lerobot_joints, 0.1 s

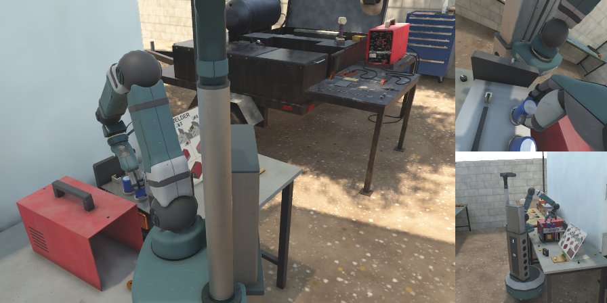R joints 53 12 117 84 -161, 221 -260 210, -12 -16 -98, -37 92 -11, 27, tips 15 24 124, 22 67 125, 4 66 125. Torso joints 568. Base. Camera -90 713 816, 2 -89 -46, -100 -1 -2
{"j1.pos": 53.5, "j2.pos": 11.8, "j3.pos": 116.8, "j4.pos": 83.6, "j5.pos": -161.2, "grip.pos": 28, "thumb_x.pos": 15.3, "thumb_y.pos": 24.1, "thumb_z.pos": 124.1, "index_x.pos": 21.6, "index_y.pos": 66.5, "index_z.pos": 125.4, "middle_x.pos": 4.2, "middle_y.pos": 66.3, "middle_z.pos": 124.8, "t1.pos": 567.9, "forward.pos": 0.0, "left.pos": 0.0, "turn_left.pos": 0.0}

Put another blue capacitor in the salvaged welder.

{"j1.pos": 53.5, "j2.pos": 11.8, "j3.pos": 116.8, "j4.pos": 83.6, "j5.pos": -161.2, "grip.pos": 13, "thumb_x.pos": 18.3, "thumb_y.pos": 46.1, "thumb_z.pos": 118.1, "index_x.pos": 20.1, "index_y.pos": 49.5, "index_z.pos": 120.4, "middle_x.pos": 4.2, "middle_y.pos": 60.3, "middle_z.pos": 123.3, "t1.pos": 567.9, "forward.pos": -0.1, "left.pos": 0.0, "turn_left.pos": 0.0}
